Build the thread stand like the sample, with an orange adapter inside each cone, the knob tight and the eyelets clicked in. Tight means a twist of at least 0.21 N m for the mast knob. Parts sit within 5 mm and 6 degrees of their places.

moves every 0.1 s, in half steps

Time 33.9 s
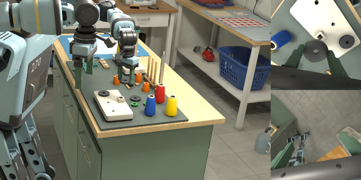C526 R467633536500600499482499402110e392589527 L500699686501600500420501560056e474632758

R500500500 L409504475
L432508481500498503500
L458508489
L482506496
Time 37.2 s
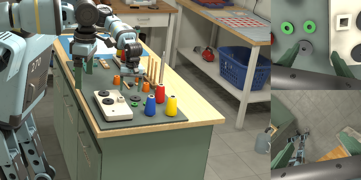C526 R467633536501600499482499402110e392589527 L511720707500600500400500498076e468642767

L551530548501472499500
L537532534500480500500
L520528517500488500500
L507514504
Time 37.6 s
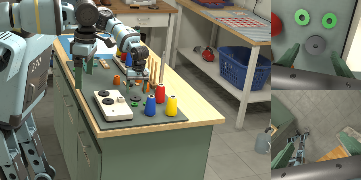C526 R467633536501600499482499402110e392589527 L518726713500600500401500484076e469645766

L500504500
hold
hold
L500520500
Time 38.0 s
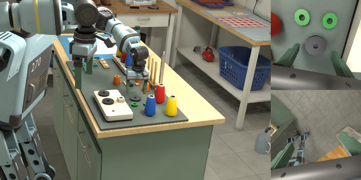C526 R467633536501600499482499402110e392589527 L518727713500600500401500484076e469645766

L499536501
L499538501
L500530500499500499460
L500518500499500499460
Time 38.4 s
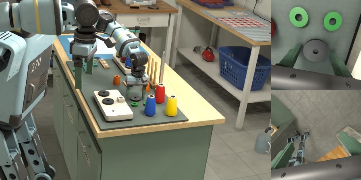C526 R467633536501600499482499402110e392589527 L518734713500600499401500484063e469649765

L500508500500500500460
L500502500500500500460
L500502500500500500490
L500502500500500500490
L500502500500500500490
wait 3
